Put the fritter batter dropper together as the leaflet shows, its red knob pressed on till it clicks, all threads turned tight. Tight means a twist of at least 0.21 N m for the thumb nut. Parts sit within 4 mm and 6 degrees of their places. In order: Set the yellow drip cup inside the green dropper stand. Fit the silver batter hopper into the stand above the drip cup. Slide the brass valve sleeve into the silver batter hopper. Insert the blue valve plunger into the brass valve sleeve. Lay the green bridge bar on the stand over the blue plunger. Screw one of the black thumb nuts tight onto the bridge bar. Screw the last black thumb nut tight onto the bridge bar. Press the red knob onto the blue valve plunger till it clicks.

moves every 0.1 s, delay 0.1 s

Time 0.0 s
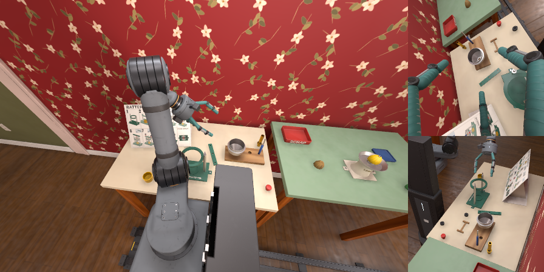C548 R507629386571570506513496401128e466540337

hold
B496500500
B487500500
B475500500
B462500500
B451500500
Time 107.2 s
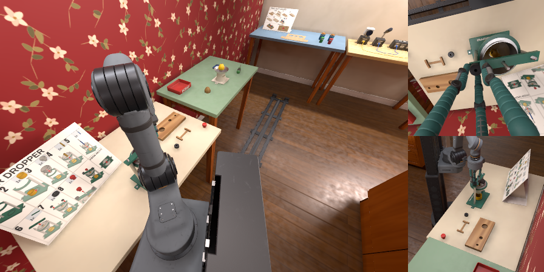C548 R438628367501600500495500400029e459536315

R500500499500552500500
R500500499500553500500
R500500499500553500500
R500500499500553500500
R500500499500553500500
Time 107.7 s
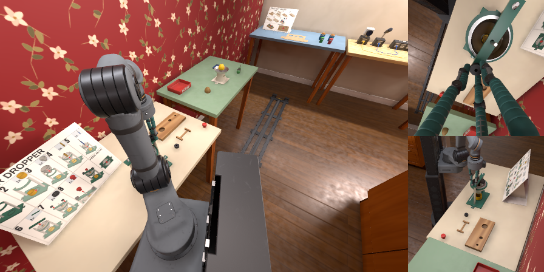C548 R438628367501600499418500443029e455536314

R500500499501552500500
R500500499501552500500
R500500499500550500500
R500500499500538500500
R500500499501525500500
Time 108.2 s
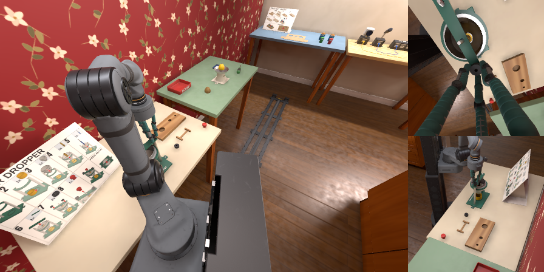C548 R438628367501600499406501535028e450536313

R500500499501519500500
R500500499500517500500
R500500499500517500500
R500500499500519500500
R500500499500531500500
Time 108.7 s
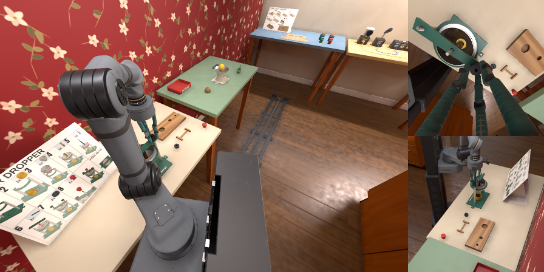C548 R438629366501600500427501569029e448536311

R500500499500545500500
R500500499500551500500
R500500500500552500500
R500500500501552500500
R500500500501552500500
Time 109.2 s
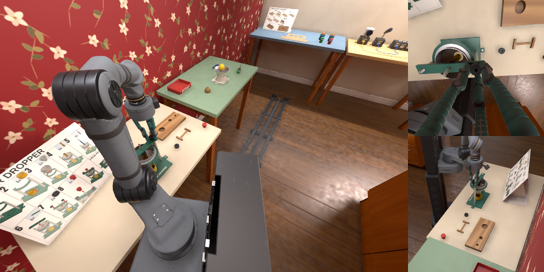C548 R438629366501600499498501600029e445537311

R500500500501552500500
R501500500500553500500
R501499500500553500500
R501499500501552500500
R501499500501552500500
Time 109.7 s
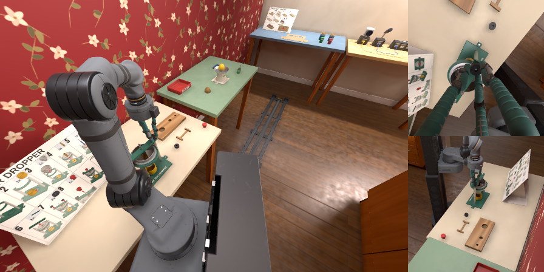C548 R438629366500600499582500557028e442537311

R501499500500549500500
R501499499500531499500
hold
hold
hold
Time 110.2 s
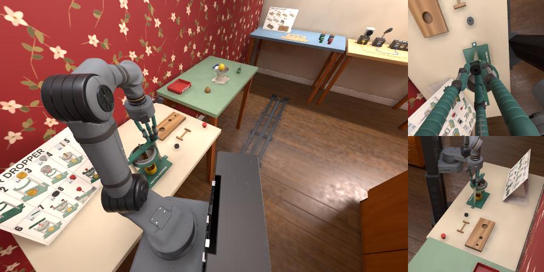C548 R438629366501600499600499494028e441538310

R501500499500499500510
R501500499500496500500
R501500499500477500500
R501500500500457500500
R500500500500447500500
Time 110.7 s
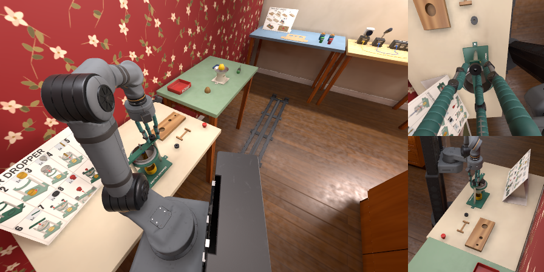C548 R438629366500600499599500517039e441538310

R499500500499446500500
R500500500499446500500e508498502
R500500501500446500500
R501500501500446500500
R500500500500446500500
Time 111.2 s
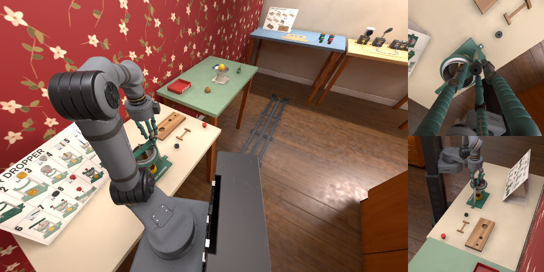C548 R438629366501600499538500593039e444537311

R499500500500446500500
R500500500499446500500
R500500500499446500500
R500500500499447500500
R500500499500447500500
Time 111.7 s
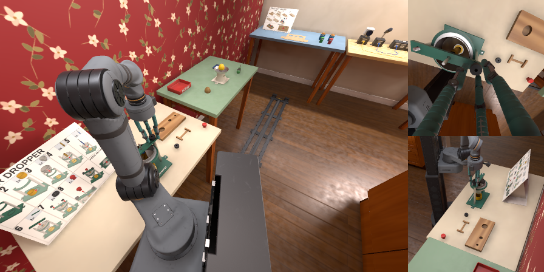C548 R438629367501600499442501581039e447536312

R500500500500446500500
R500500500499446500500
R500500500499446500500
R500501500499446501500
R500500500499446500500
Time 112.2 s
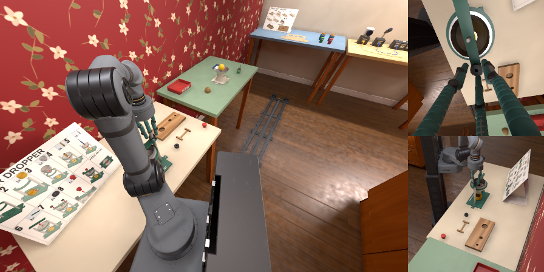C548 R438629366501600499400501494039e451536312

R500500500500446500500
R499500500500446500500e513500504
R500500500499446500500
R501500500499447500500
R500500500499447501500
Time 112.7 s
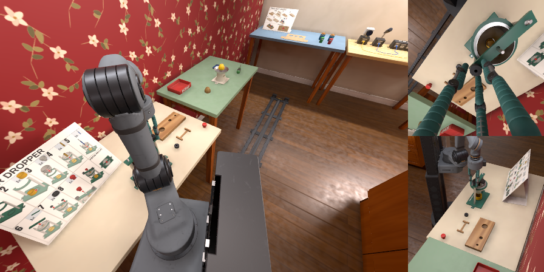C548 R438629366501600499452500412039e456536314

R499500500500451500487
R500500500500477500500
R500500500500507500500
R500500500500531500500
R500500500500546500500
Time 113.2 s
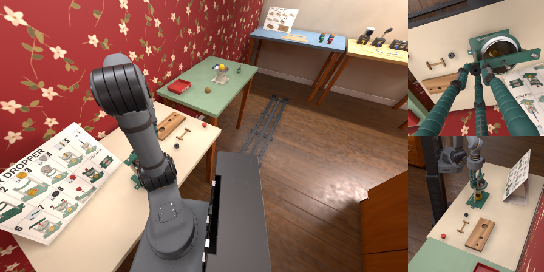C548 R438629367501600500490500401030e460536315

R500500499500552500500
R500500499500553500500
R501500499500553500500
R500500499500553501500
R500500499500552500500
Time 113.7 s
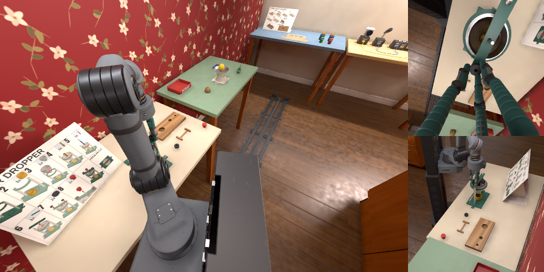C548 R438629367501600499413500451029e455536314

R500500498500552500500
R500500498501553500500
R500500499501551500500
R500499499500538500500
R500499499500525500500
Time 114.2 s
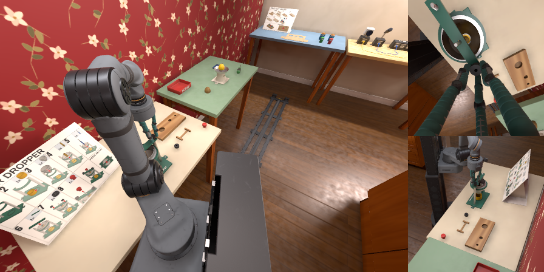C548 R438629367501600499409501542029e450536312

R500499499500519500500
R500499499500517500500
R500499499500517500500
R500499499500520500500
R500499499500532500500
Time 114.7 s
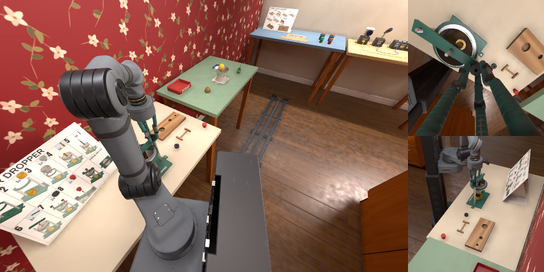C548 R438629367501600499429501571029e448536312

R500499499500545500500
R500499499500551500500
R500499499500552500500
R500499499501552500500
R500499499501552500500
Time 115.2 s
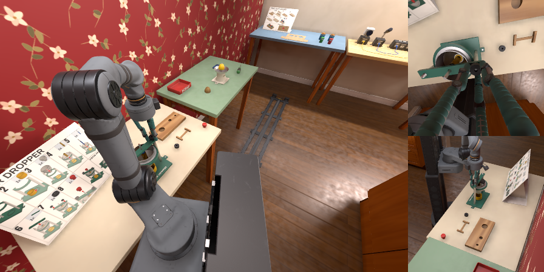C548 R438629366500600499508501600029e445537311

R500499500500552500500
R500499500500552500500
R500499500500552500500
R501499500500552500500
R501499500501552500500
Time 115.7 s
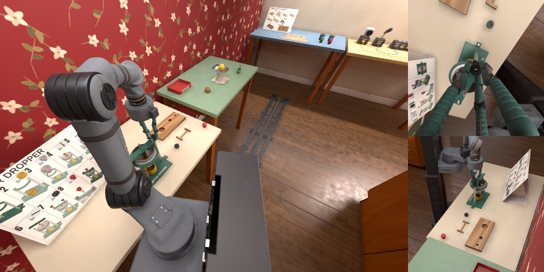C548 R438629366500600499587500550029e442537311

R501499500501549500500
R501499500500531500500
hold
hold
R501499500500500499500
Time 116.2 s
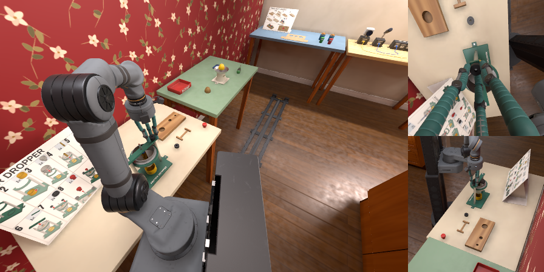C548 R438629367500600499600500495029e441538311

hold
hold
R501499500500499500510
R501500500500496500500
R501500500500477500500
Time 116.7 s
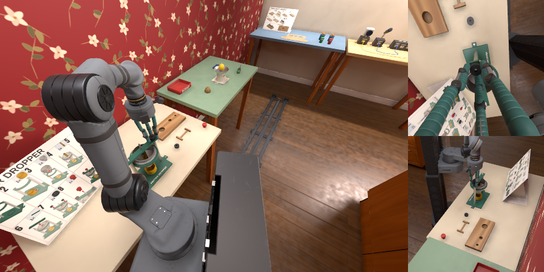C548 R438629367501600499600499496033e441538311

R500500499500457500500
R500500499500448500500
R499500500500446500500
R500500501499446499500
R500500500499446499500e508498502
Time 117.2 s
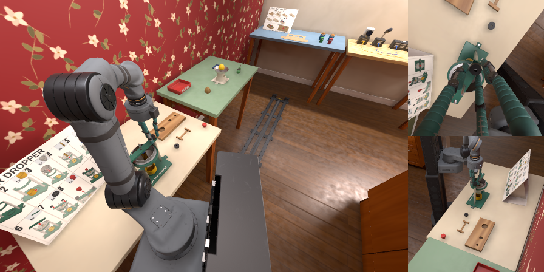C548 R438629367501600499571500570039e442537310

R500501500500446500500
R501500500500446501500
R500500499499446501500
R499500500499447500500
R500500501500447500500
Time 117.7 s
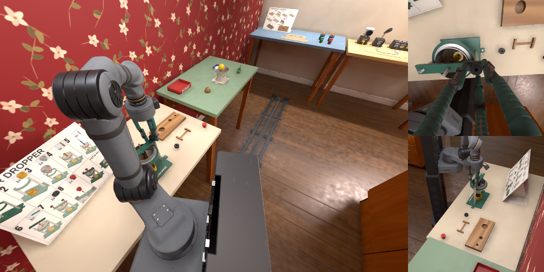C548 R438629366501600499478501597039e446537311

R500500500500446500500
R500500499499446500500
R500500500499446500500
R500500501499446500500
R500500500500446500500
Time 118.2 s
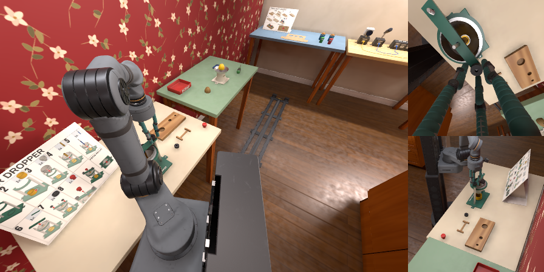C548 R438629366501600499406501533039e449536312

R500500500500446500500
R500500500499447500500
R500500500499447500500
R500500500499446501500
R500500500499446501500
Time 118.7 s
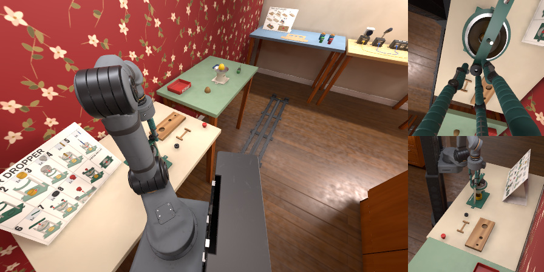C548 R438629366501600499422500438039e454536313

R500500500500446500500
R499500500500446500500
R499500500500451500487
R500500500500477500500
R501500500500507500500
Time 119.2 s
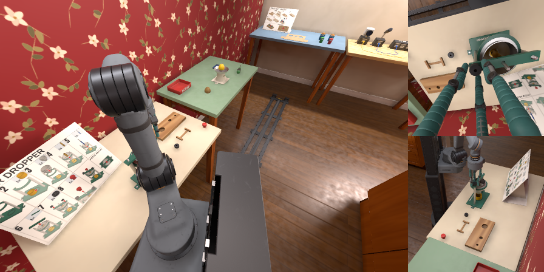C548 R438629366501600500503500400037e459536315

R500500500500532500500
R500500500500546500500
R500500499500552500500
R501500499500552500500
R501500499500552500500
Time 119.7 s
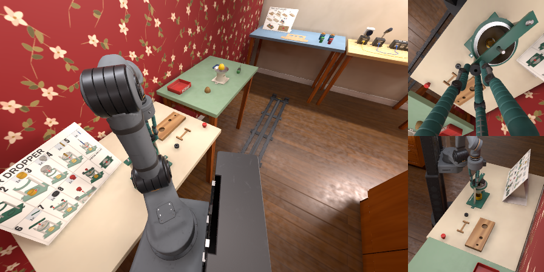C548 R438629367501600499438500422029e456536314

R501500499500552500500
R501500499500553500500
R501500499500553500500
R500500499500552500500
R500500499501552500500
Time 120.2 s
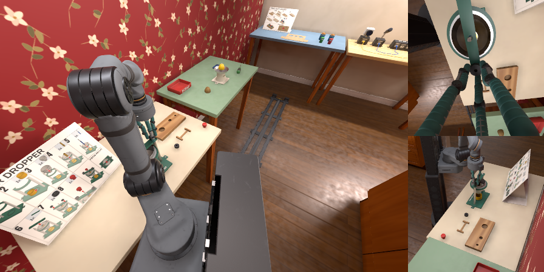C548 R438629367501600499400501508029e451536313

R500500499501552500500
R500499499500552500500
R500499499500552500500
R500499499500550500500
R500499499500538500500
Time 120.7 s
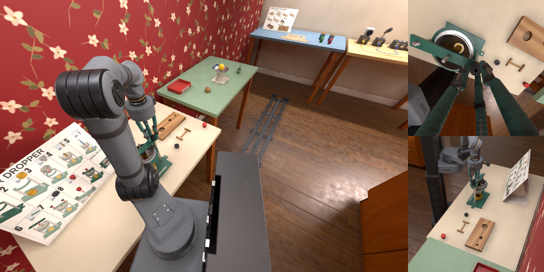C548 R438629367500600499450501587029e447536312

R500499499500525500500
R500499499500518500500
R500499499500517500500
R500499499500517500500
R500499499500520500500
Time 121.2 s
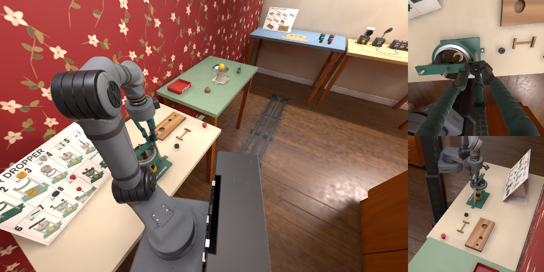C548 R438629367500600499489501599029e445537311

R500499499500532500500
R500499499500542500500
R500499499500536500500
R500499499500525500500
R500499499500519500500
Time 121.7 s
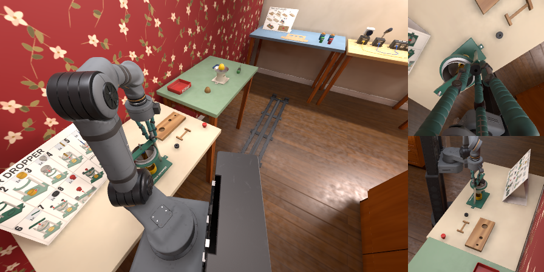C548 R438629366500600499549501587029e443537311

R500499499500517500500
R500499499500517500500
R500499500500519500500
R500499500501531500500
R500499500501544500500
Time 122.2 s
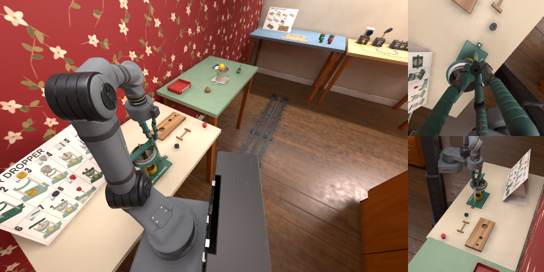C548 R438629366500600499577500564029e442537311

R500499500500551500500
R501499500500549500500
R501499500500531500500
hold
hold
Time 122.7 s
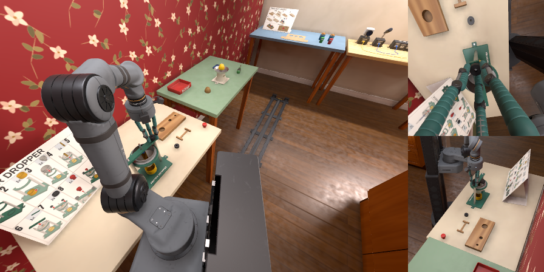C548 R438629367500600499600500497029e441538311

hold
R501499500500500500510
hold
hold
hold
hold
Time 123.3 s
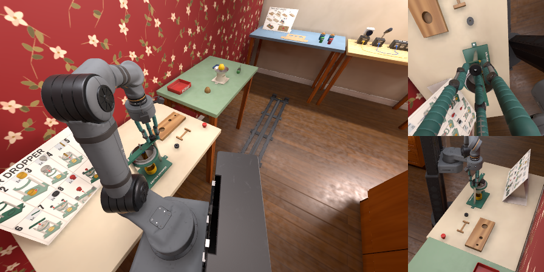C548 R438629367500600499600500495039e440538311

hold
R500500499500488500500
R500501500500466500500
R500500500500451500500
R499500500500446500500e507497501
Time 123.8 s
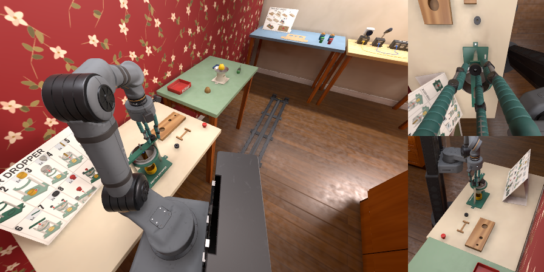C548 R438629367500600499596500528039e441538311

R500500500500446500500
R501500500500446500500
R500500500499446500500
R499500500499446500500
R500500500500446500500
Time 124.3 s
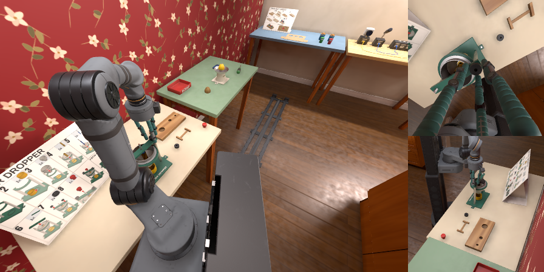C548 R438629367501600499537500593039e444537311

R500500500500446500500
R500500499500447500500
R500500500499446500500
R500500500499446500500
R500500501499446500500
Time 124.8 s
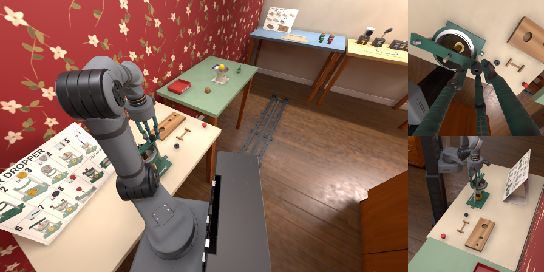C548 R438629366501600499433501574039e447536312

R500500500500446500500
R500500500500446500500
R500500500499463501487
R500500500499492501500
R500500500500519500500
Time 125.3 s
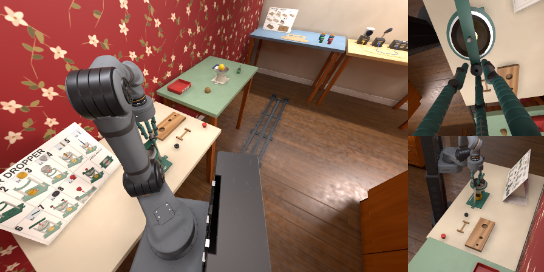C548 R438629366501600499400501502039e450536313

R499500500500538500500
R500500499500542500500
R500500499500535500500
R500500499500529500500
R500500499500527500500
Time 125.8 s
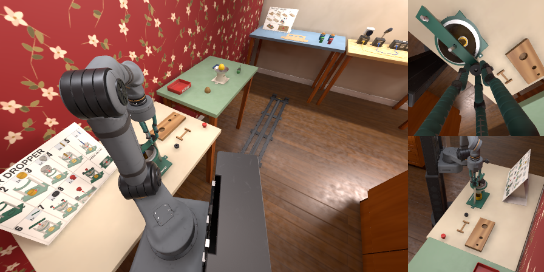C548 R438629367501600499418501558029e448536312

R500500499500526500500
R500500499500526500500
R500500499500526500500
R500500499500526500500
R500500499500526500500
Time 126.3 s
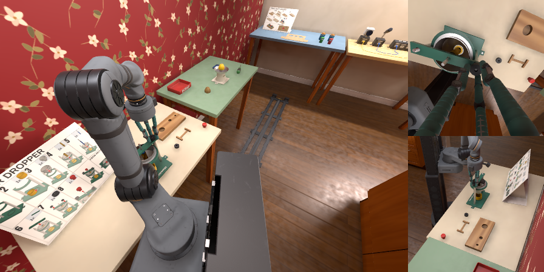C548 R438629367500600499456501590029e446537312

R500500499500526500500
R500500500500497500500
hold
hold
hold
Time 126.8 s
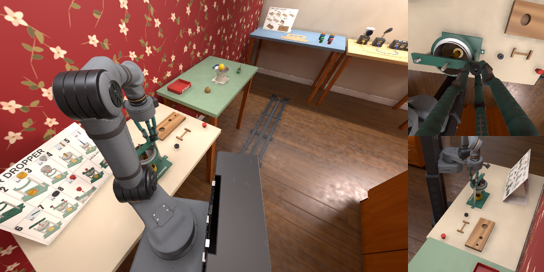C548 R438629367500600499467501594029e445537312

hold
R500500500500506500490
R500500500500512500500
R500500500500509500500
R500500500500504500500
hold
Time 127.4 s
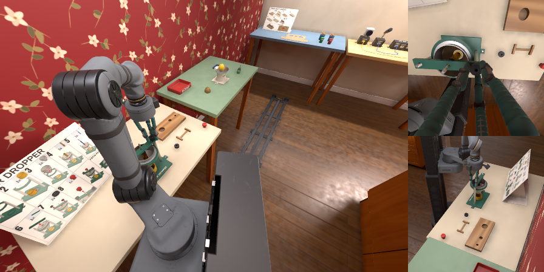C548 R438629367500600499476501597028e445537312

hold
R500500500500501500514
hold
hold
R500500500
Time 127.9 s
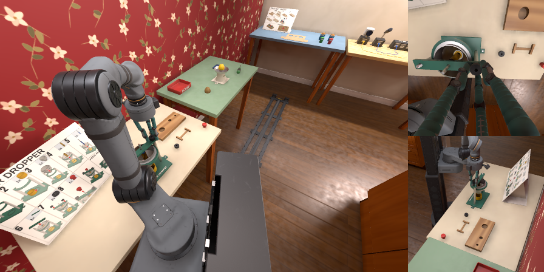C548 R438629367500600499478501597035e445537312

hold
hold
R500491500
R500482500500500500506
R501478502502498501500
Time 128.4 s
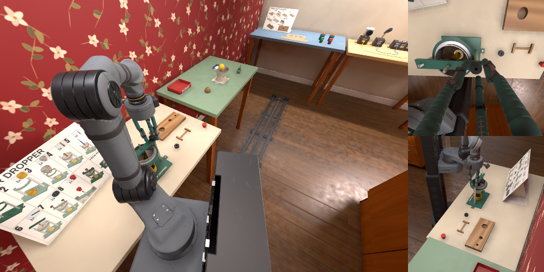C548 R438627366500600499478501598042e445537311

R504479504505496502500
R507482509508493503500
R511487515511491504500
R515494520513489503500
R518500524514488501500
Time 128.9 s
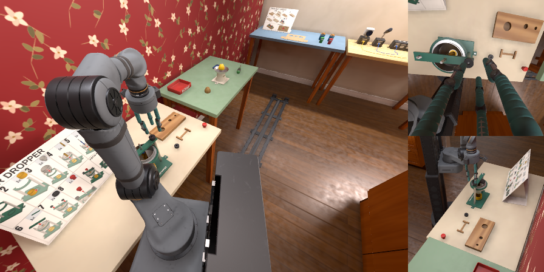C548 R442617372494599513467486593048e448536304

R519509527513487498500
R521517529511486496500
R521527530508485494500
R520535529505485492500
R516543524501485491500
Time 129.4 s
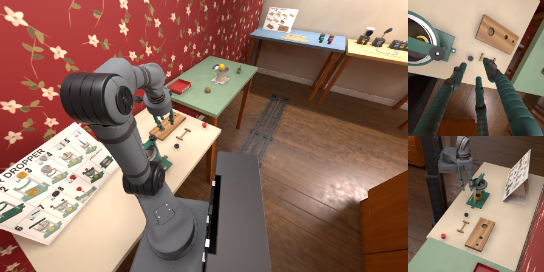C548 R452626387494595530443472577048e452536307

R512548518498485490500
R508552512495486492500
R504554506492487493500
R502554501492488495500
R500551498493489497500
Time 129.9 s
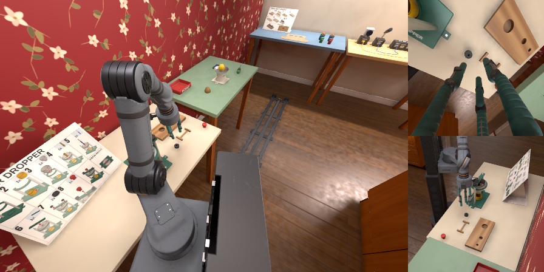C548 R458653394501598521421488561048e455541332

R500539496495492498500
R500527497497495499500
R499514497498498499500
hold
R500500500500500500500
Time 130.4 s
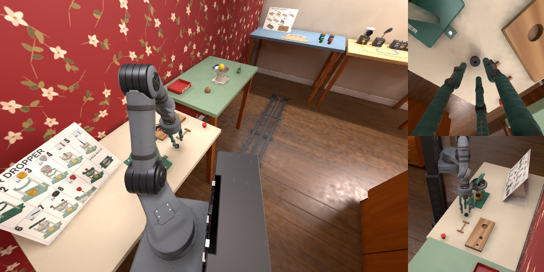C548 R458669392502599513415495553048e455548347

hold
R500500500
hold
R499504500497500500500
R498510501494500501500
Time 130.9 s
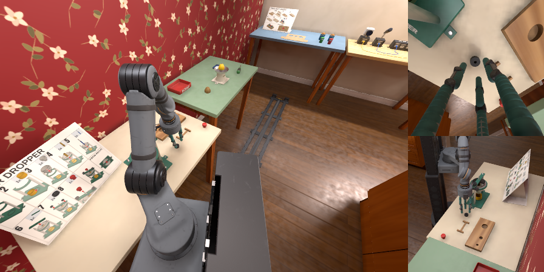C548 R458669392502599513415495553048e455548347

R498516502492500501500
R498520502491500501500
R499520501494500501500
R500517501498500501500
R500509500
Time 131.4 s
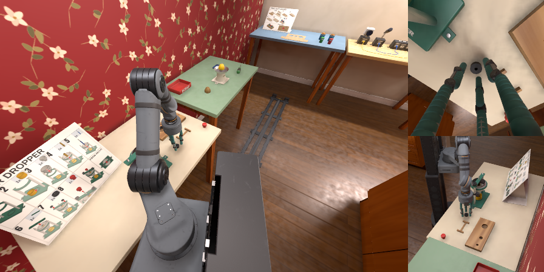C548 R457678393500600500415500553048e456556357

R500502500500500500500
hold
R500500500500500500474
hold
hold
